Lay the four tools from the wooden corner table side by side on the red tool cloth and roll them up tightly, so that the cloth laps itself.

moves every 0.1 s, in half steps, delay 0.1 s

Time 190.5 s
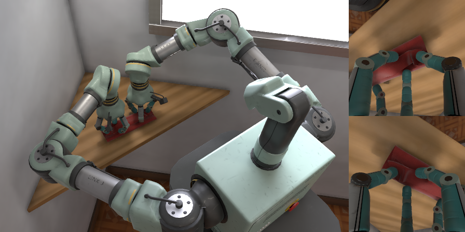C553 R483743437500600500416500445037t500473646i522513646m477513646e546652444 L460742420500600500416500445037t500527647i523487647m478487647e433692356

R509498502 L497498496
R508496500 L497498494
R510496498 L501498494
R511496492 L506498489
R514498485 L510498486
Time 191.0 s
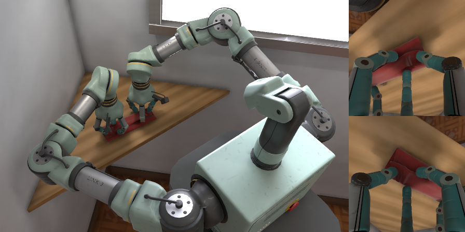C553 R485743438500600500416500445038t500473646i523513646m477513647e547652445 L459743419500600500416500446037t500527647i523487646m477487647e433692355

R517498481 L513496481
R520498476 L514496479
R523496473 L516496475
R525498469 L513498471
R529498468 L509498470
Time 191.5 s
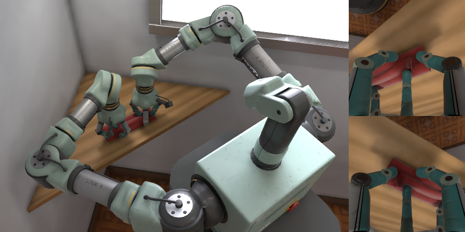C553 R488743433500600500416500445038t500473646i523513646m477513647e549650445 L462742415500600500416500446037t500527647i523487646m477487647e432693352

R531498472 L502498469
R533498480 L496500468
R537500491 L490500467
R542502498 L484502468
R543504504 L482502469
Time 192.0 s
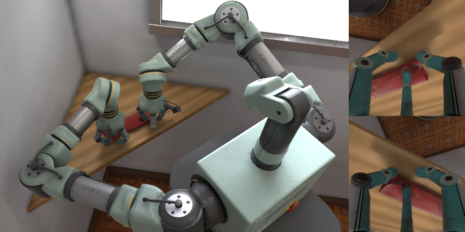C553 R495743428500600500416500445038t500473646i523513646m477513647e552647446 L461743408500600501416500446037t500527647i523487646m477487647e429693346

R544504506 L482504471
R542504504 L486502470
R539500501 L491498471
R531492494 L499492476
R522488490 L505488481
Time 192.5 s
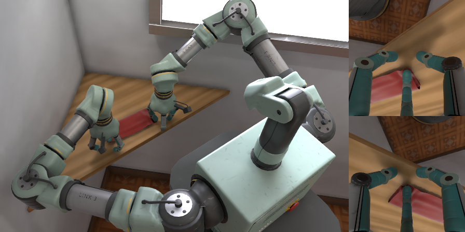C553 R504744429500600500416500445038t500473646i523513646m477513647e558645450 L457744401500600500416500446037t500527647i523487646m477487647e427694339

R513488492 L506488489
hold
hold
hold
hold
R501488494 L508486500
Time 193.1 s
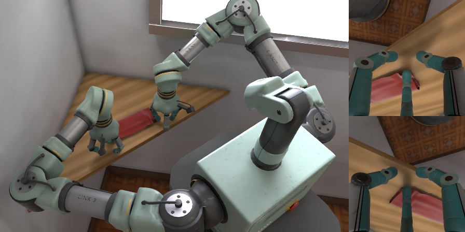C553 R505743428500600500416500445038t500473646i523513646m477513647e560644450 L457743399500600500416500445037t500527647i523487646m477487647e426693337

R498474490 L512474500
R495450483 L520450500
R494432479 L526432499
R491422473 L531420500e506460529
R491422473 L533420500e505460528
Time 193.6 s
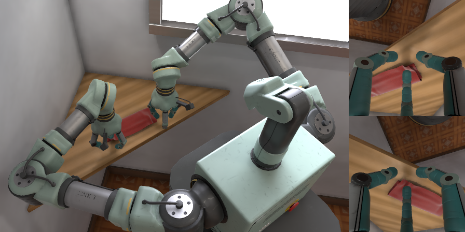C553 R504734425500600500416500445038t500473646i523513646m477513647e560639448 L461734400500600500416500445037t500527647i523487646m477487647e426689339

R492434477 L526434499e507468525
R495454485 L518452501
R499474492 L510474500
hold
L504496499
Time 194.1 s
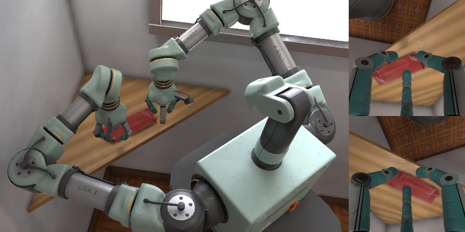C553 R502723421500600500416500445038t500473646i523513646m477513647e561632444 L465723400500600500416500446037t500527647i523487646m477487647e427682343

hold
hold
hold
hold
hold
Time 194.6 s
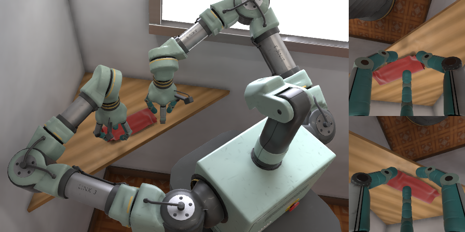C553 R502723421500600500416500445038t500473646i523513646m477513647e561632444 L465723400500600500416500446037t500527647i523487646m477487647e427682344

hold
hold
hold
hold
hold
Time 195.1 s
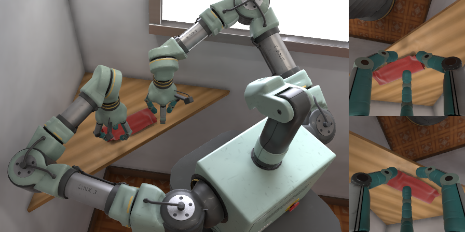C553 R502723421500600500416500445038t500473646i523513646m477513647e561632444 L465723400500600500416500446037t500527647i523487646m477487647e427682344

done
